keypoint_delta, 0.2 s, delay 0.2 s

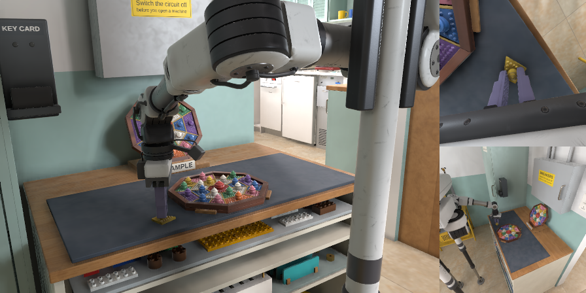R -135 332 763, 0 100 0, 6 0 -100, 15. Base. Camera 365, -1 24 97, 100 3 0

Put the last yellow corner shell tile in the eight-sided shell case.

R504463508500500485500500515
